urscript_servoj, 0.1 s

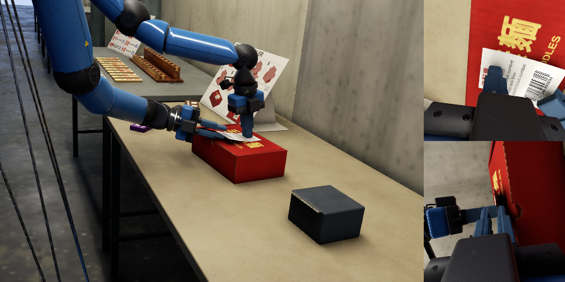R joints -45 12 56 91 64 13, 559 -12 101, 92 -34 -18, -20 -4 -98, 13. L joints -23 41 41 -5 -74 -57, 645 -5 93, 17 3 -99, -97 -15 -17, 0. Torso joints 777. Base. Camera 66 -1172 503, 35 88 -32, 93 -35 8
servoj([-0.7937, 0.2055, 0.9848, 1.5897, 1.1105, 0.2329]) # right
rq_move(219) # right
servoj([-0.4059, 0.7152, 0.7210, -0.0958, -1.2923, -0.9906]) # left
rq_move(255) # left
set_torso([0.777])
set_base([0.000, 0.000, 0.0000])

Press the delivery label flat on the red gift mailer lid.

servoj([-0.8142, 0.1880, 1.0181, 1.6060, 1.1292, 0.2153]) # right
servoj([-0.4056, 0.7251, 0.6859, -0.0960, -1.2686, -0.9886]) # left
set_base([0.000, 0.000, -0.0005])
